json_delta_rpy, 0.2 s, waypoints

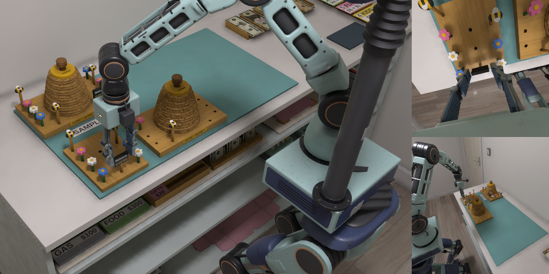R 391 390 90, 0 0 -100, 0 -100 0, 54. Base. Camera -430 917 1021, 52 -53 -67, -68 -73 5

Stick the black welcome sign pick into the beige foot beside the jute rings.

{"arm": {"position": {"x": 0.1, "y": -0.2, "z": 0.2}, "grip": 0.23}, "base": {"forward": -0.1, "left": 0.1, "turn_left": 0.0}}
